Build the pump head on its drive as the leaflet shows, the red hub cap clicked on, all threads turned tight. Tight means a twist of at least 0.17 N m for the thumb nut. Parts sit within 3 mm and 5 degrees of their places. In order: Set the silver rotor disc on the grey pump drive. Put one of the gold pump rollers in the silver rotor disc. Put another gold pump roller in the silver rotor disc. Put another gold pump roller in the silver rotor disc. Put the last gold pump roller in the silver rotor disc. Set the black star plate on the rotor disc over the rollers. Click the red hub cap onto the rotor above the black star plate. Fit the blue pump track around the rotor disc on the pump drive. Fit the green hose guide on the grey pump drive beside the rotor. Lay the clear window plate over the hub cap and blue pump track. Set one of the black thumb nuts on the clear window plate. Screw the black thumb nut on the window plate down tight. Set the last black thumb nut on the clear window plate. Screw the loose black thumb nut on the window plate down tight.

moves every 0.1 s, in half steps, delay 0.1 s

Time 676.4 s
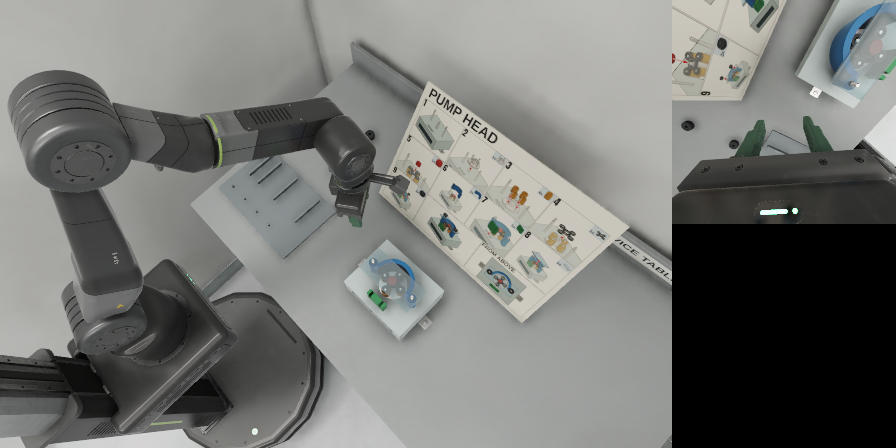C566 R481702346500600499481499402054e412586321

R460516587502462501497
R460516587500462500500
R460516587500462500500
R461522583502464501500
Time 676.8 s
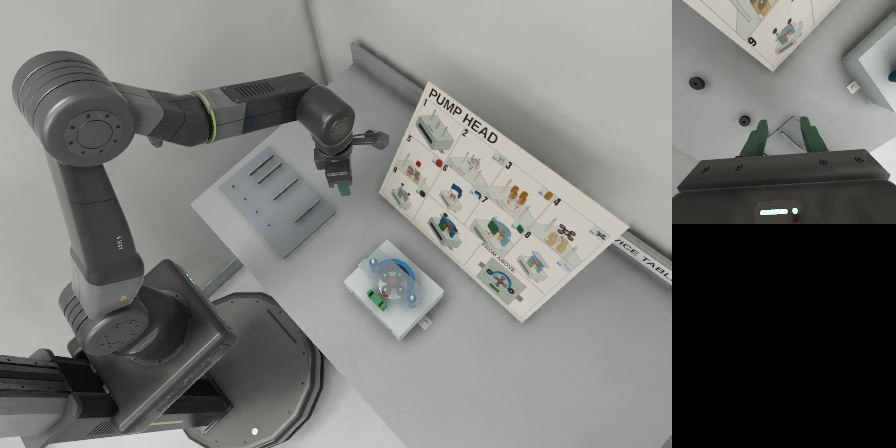C566 R472706365500600499510499400046e410589330

R465530577502466501496
R471542563502468501500
R477550548502470501500
R486554529500476500500
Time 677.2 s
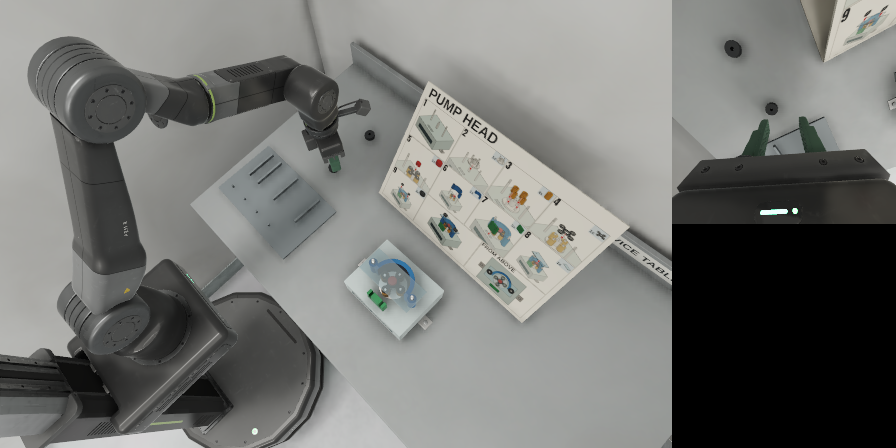C566 R464713382500600499536500407042e408593341

R492550514501482498500
R497532503502490499500
R498514499
hold
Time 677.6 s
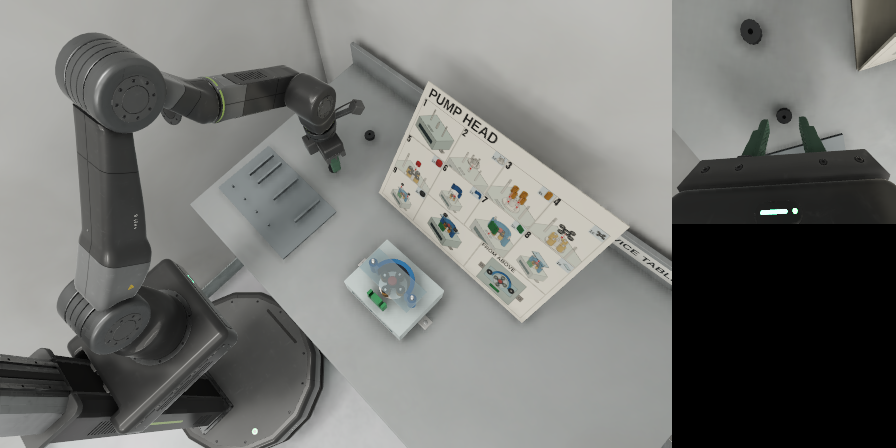C566 R462723387500600500548499412042e411599347

hold
hold
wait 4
R501498496
hold
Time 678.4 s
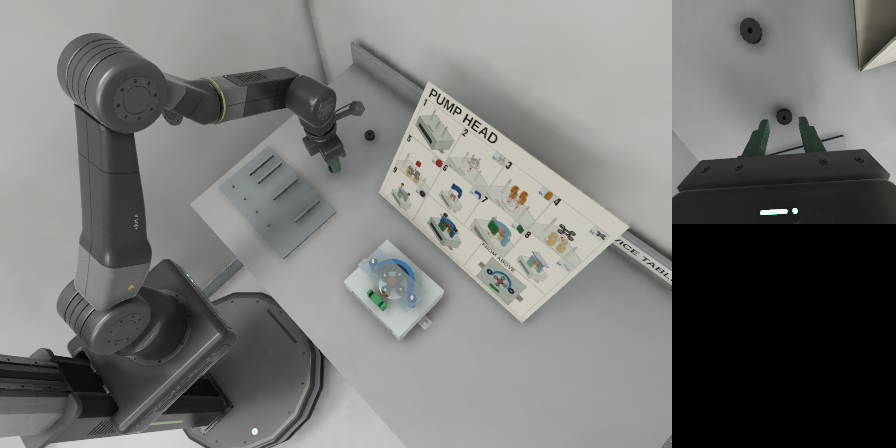C566 R462724387500600500549500413042e411599347

hold
hold
R501514498
R501530498
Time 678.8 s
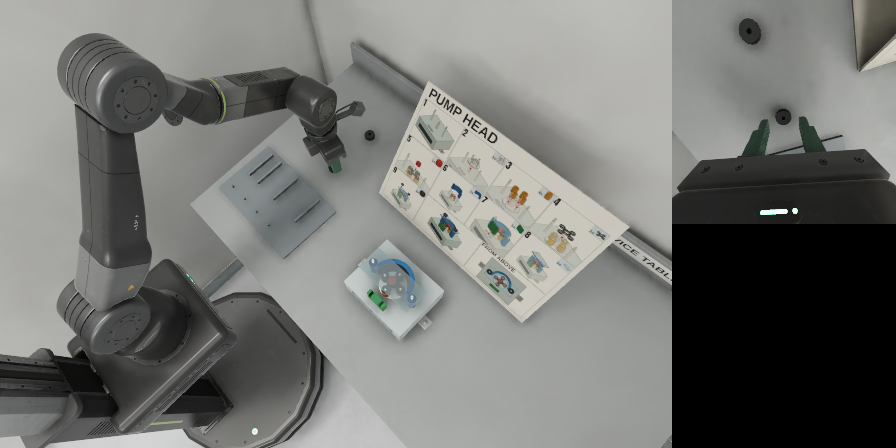C566 R463724386500600500549500413042e411599347

R499536498
R498530499
R498516499
hold
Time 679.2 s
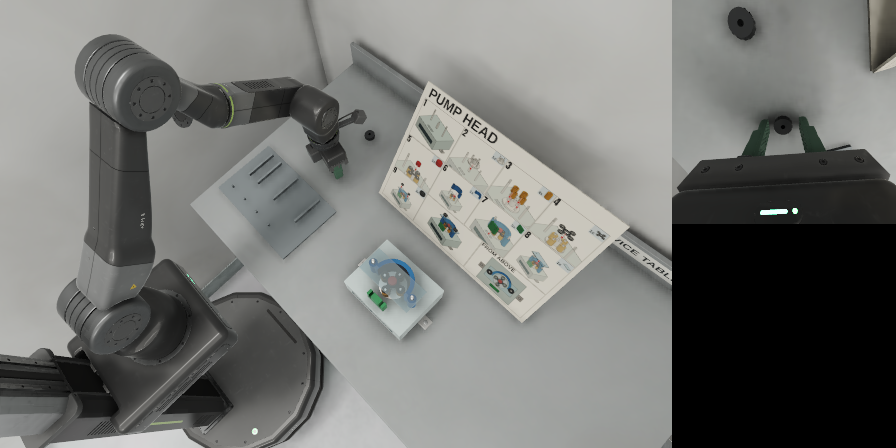C566 R463732386500600500549500413042e413603350

R499498498
R499498498500500500460
R501498498500500500460
R500498500500500500460
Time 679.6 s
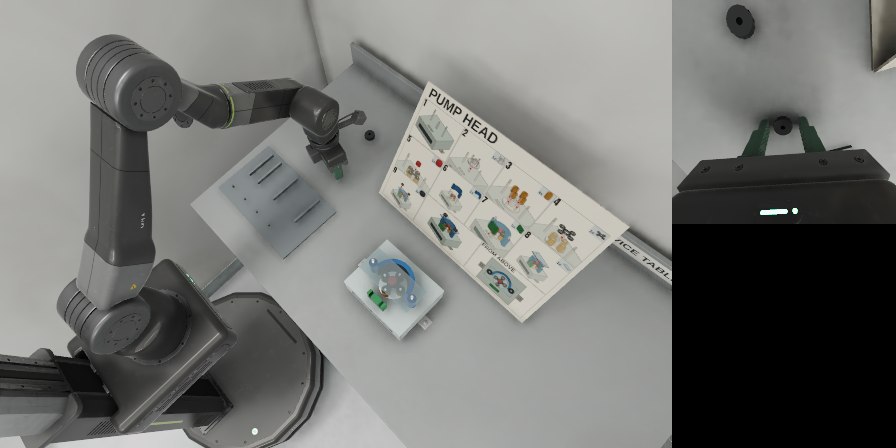C566 R463732386500600500549500413042e413603350

hold
R499500498500500500462
hold
hold
hold
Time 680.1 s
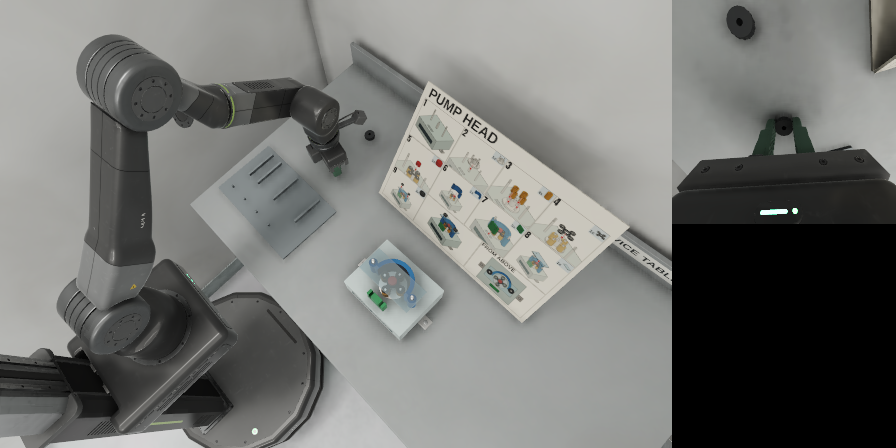C566 R463732386500600500549500413024e414603350

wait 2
R502480492500498500500
R505460483500494500500
R513452460500484500500
R519456437500472500500
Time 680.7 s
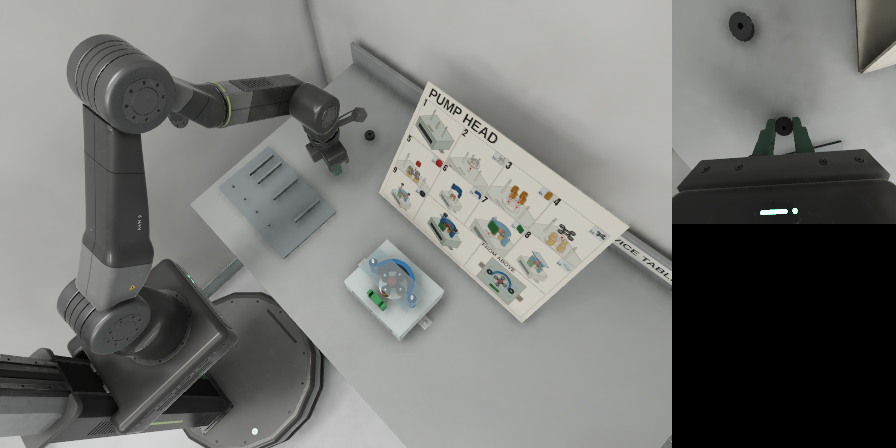C566 R464726384500600500552500414024e413600348

R525458424500466500500
R528460420500466500500
R528462419500466500500
R528462419498464499500
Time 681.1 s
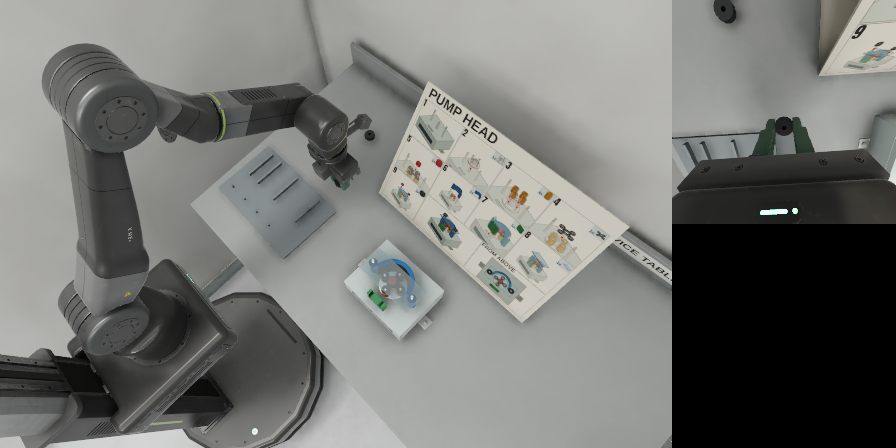C566 R470718368500600501571501430024e413593337

R526462418498464499500
R526462418500466500500
R528462419500466500500
R526462418498464499500
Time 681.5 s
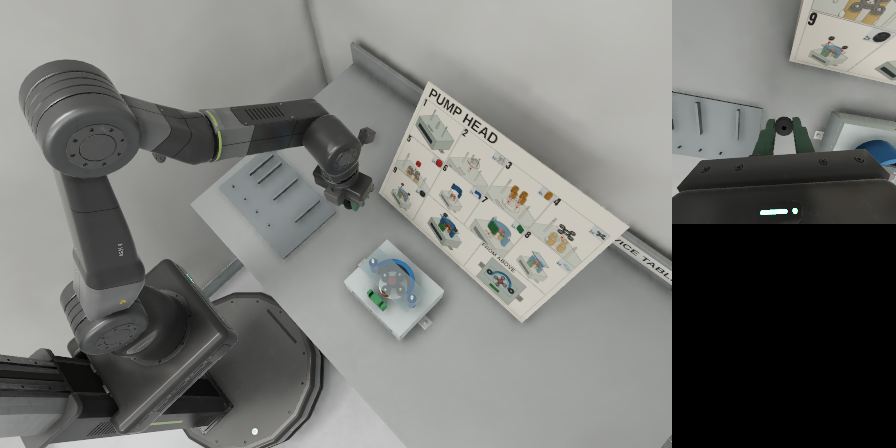C566 R475710352500600501586501448024e413588325

R526462420499464498500
R526462420500464500500
R526462420500466500500
R527464424498468499500
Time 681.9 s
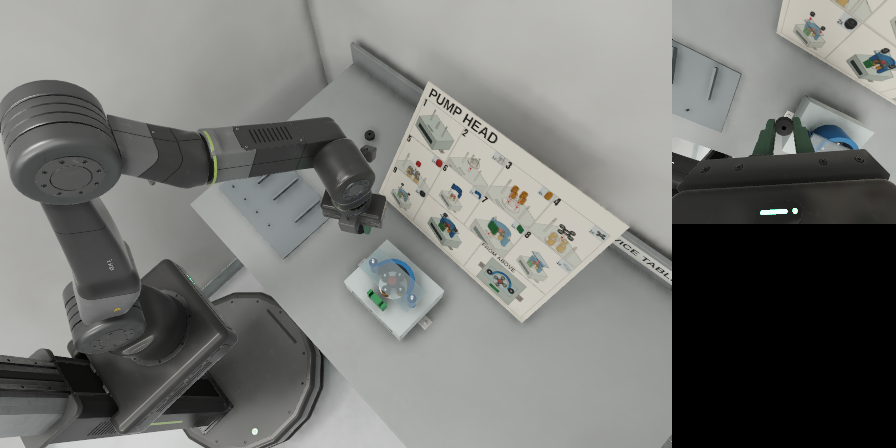C566 R481702334500600501596500473024e412584315

R522470435498472499500
R516482448500476500500
R510496463500484500500
R506508479498492499500
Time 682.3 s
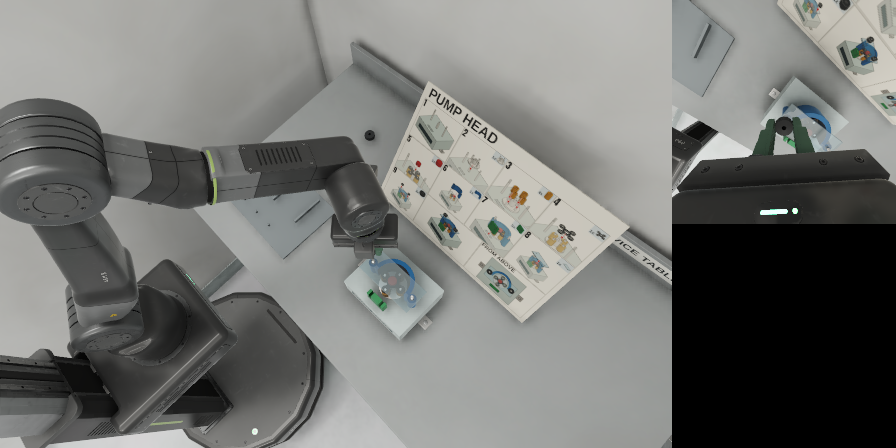C566 R487696319500600501600500496024e413583308

R501510490499496498500
R499506498
R498502501
hold
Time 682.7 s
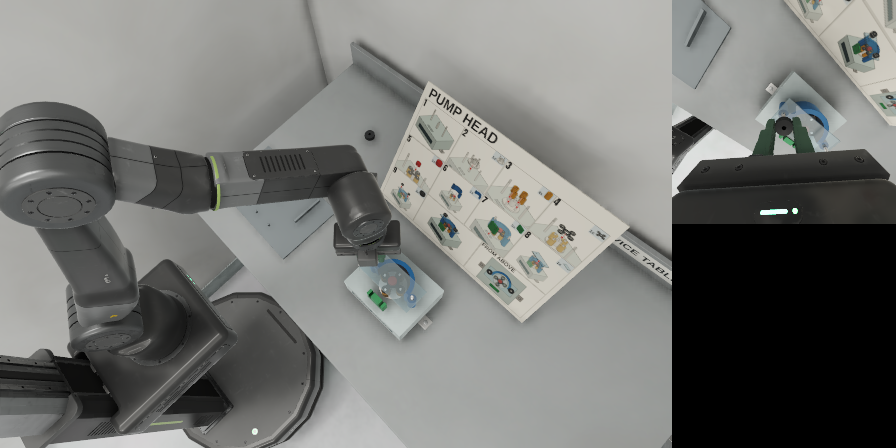C566 R488698317500600500600500499024e414583307

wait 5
R496498499
hold
hold
hold
R498506501
R498512501
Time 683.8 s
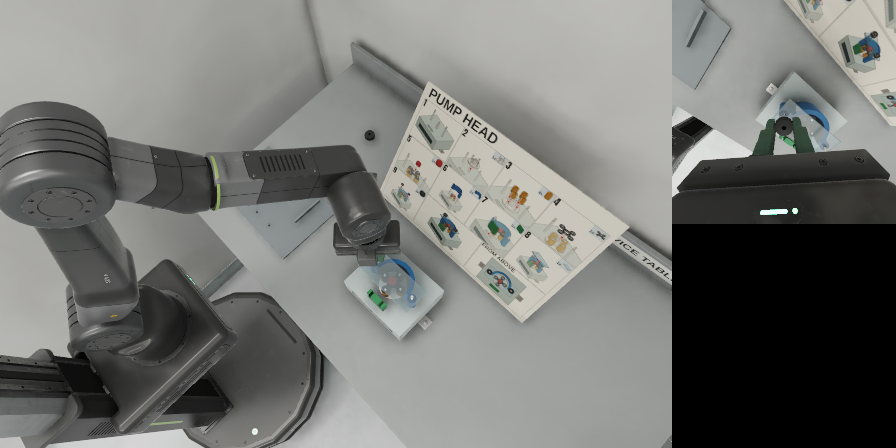C566 R487698317500600500600500499024e414583307

R498514501
R496514501
R496510499
R498506499
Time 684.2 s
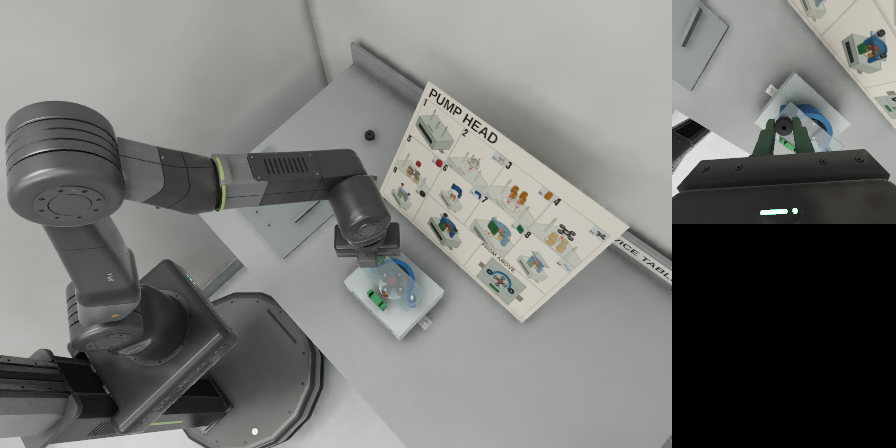C566 R487702317501600500600499499024e416584308

R498506499
R498506501
hold
hold
R496504501500546500500
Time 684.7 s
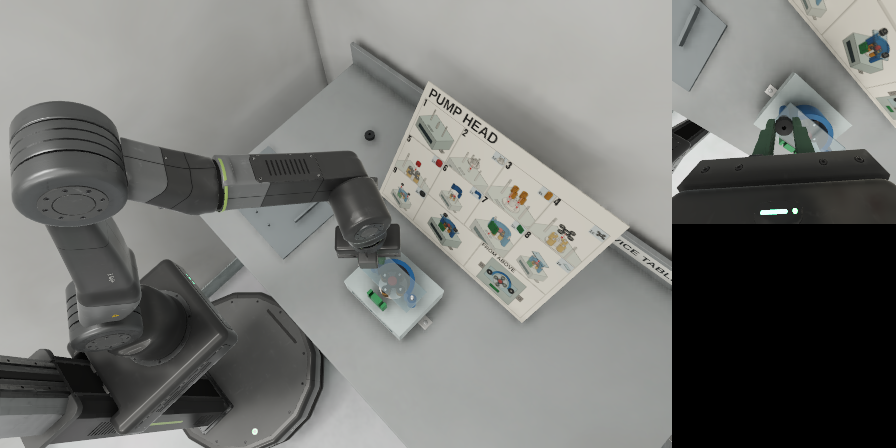C566 R487703317500600500600500499024e416585308

R496504499502592501500
R496504501502608501500
R496502501499610502500
R496502501499610502500
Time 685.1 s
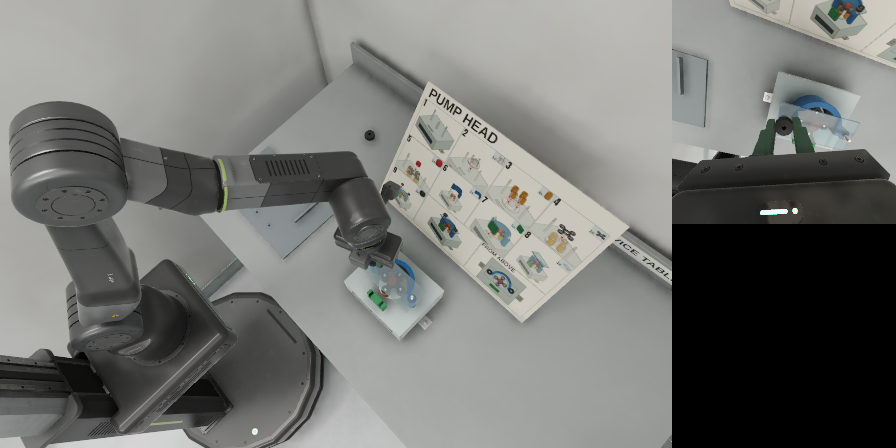C566 R487703317501600500585499448024e416585308

R496502501500610500500
R496502501502610501500
R496502501502610501500
R496502501500610500500
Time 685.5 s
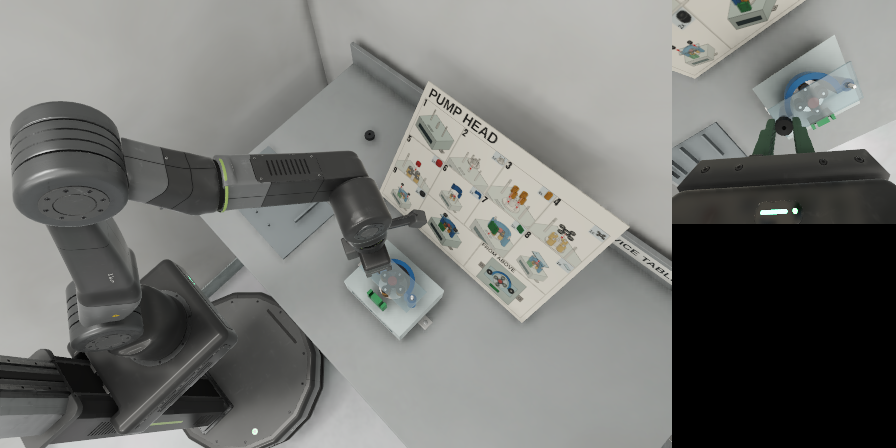C566 R488703317500600500520500402024e416585308

R496502501500610500500
R496502501502610501500
R495502503502610501500
R495502503500610500500
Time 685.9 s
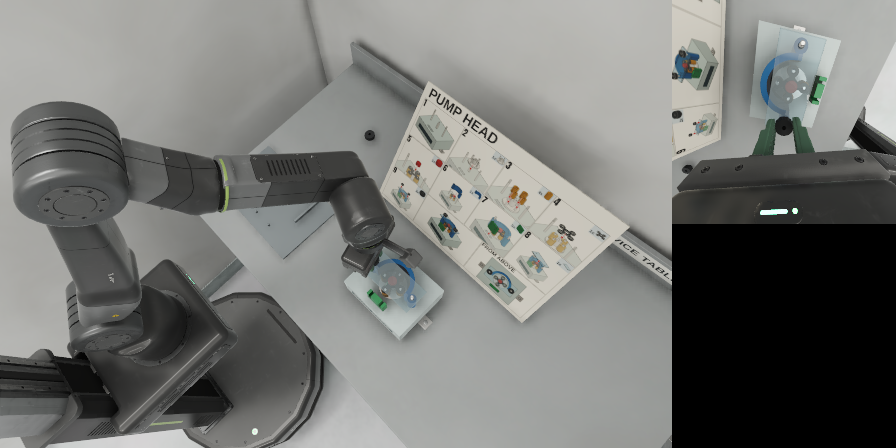C566 R488703317500600500442500418024e417585308

R495502503500610500500
R495502503502610501500
R495502503502610501500
R497502503500610500500
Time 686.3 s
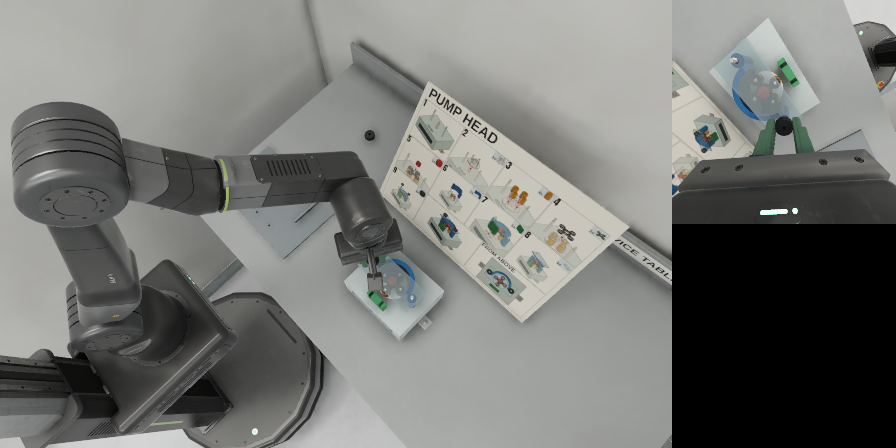C566 R487703317500600500401500486024e417585308

R497502503500610500500
R497502503500610500500
R497502503500604500510
R497502503500568500500
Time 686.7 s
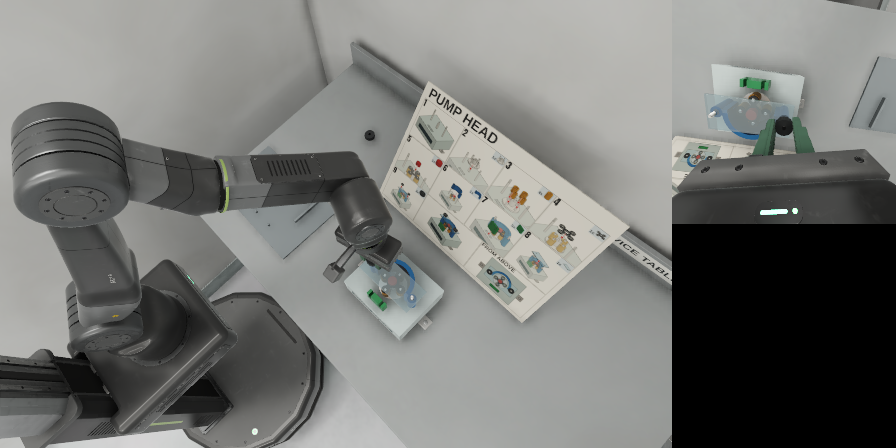C566 R487703317500600500416500555024e417585308

R498502501500528500500
hold
R498498499
hold
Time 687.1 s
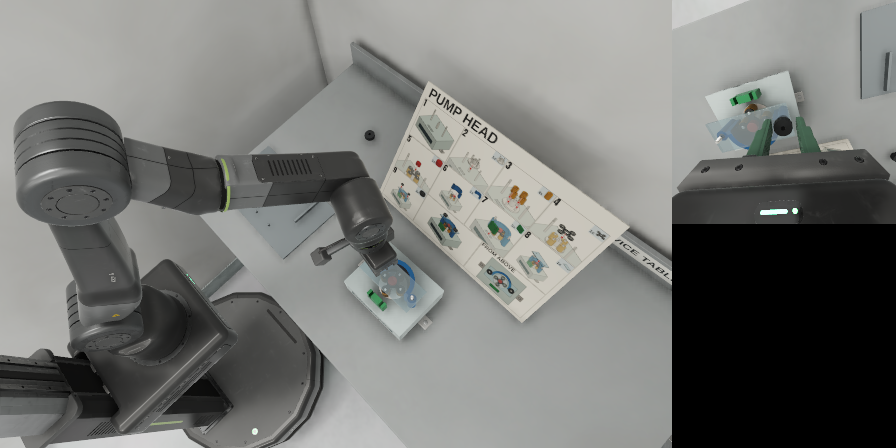C566 R487703317499600500445500584034e417585309

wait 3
R498498499501454498500
R498498499501408498500
R496498499500392500500
R496498499500390500500
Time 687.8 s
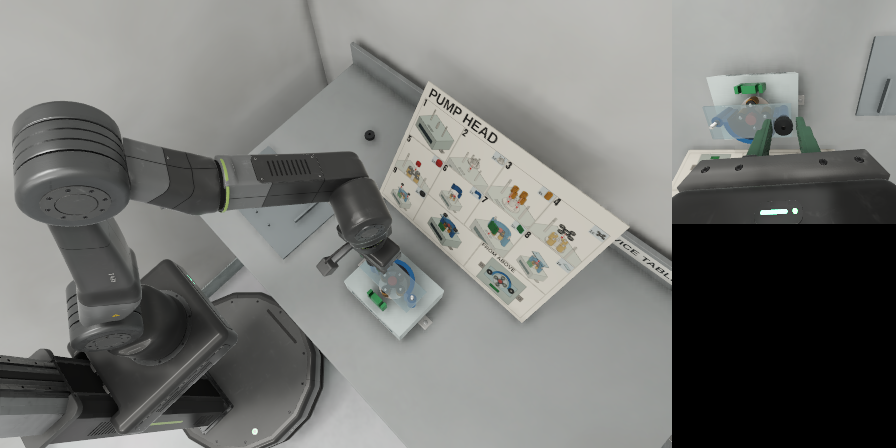C566 R487703317500600500421500561034e417585309

R498498499500390500500
R498498499500390500500
R498500501500390500500
R498500501500390500500
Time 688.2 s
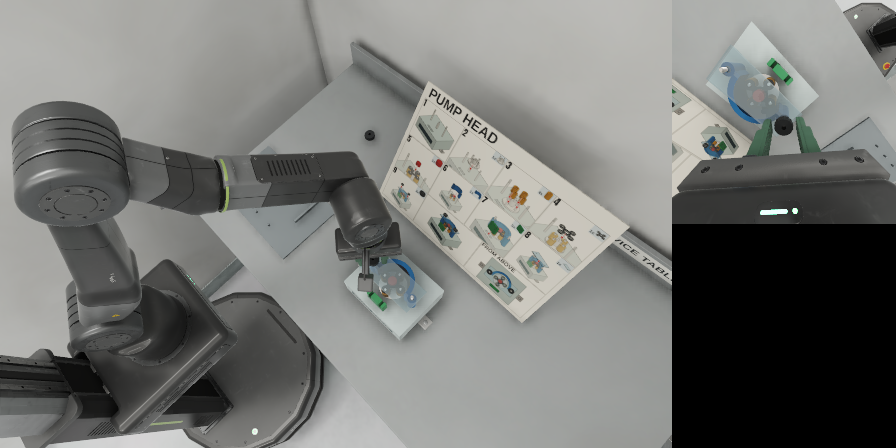C566 R487703317500600500402500483034e417585308

R498498499500390500500
R498498499500388500500
R496498499500388500500
R496498499500390500500
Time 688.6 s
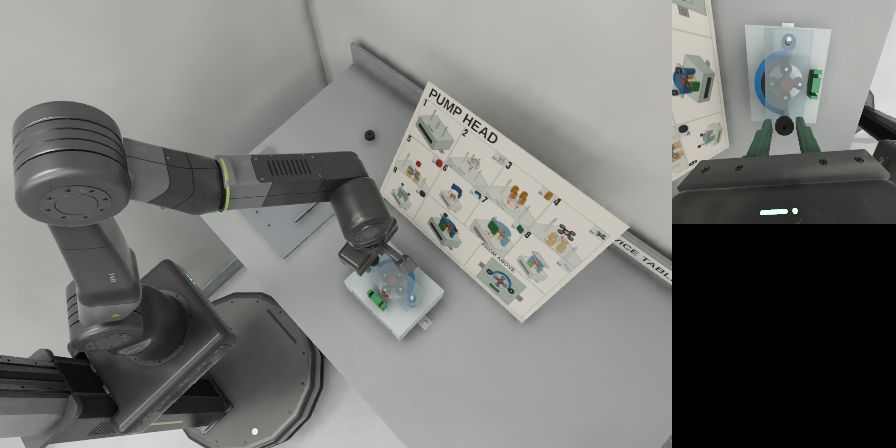C566 R487703317500600500447500415034e417585309

R498498499500390500500
R498498499500390500500
R498498499500390500500
R498498499500390500500
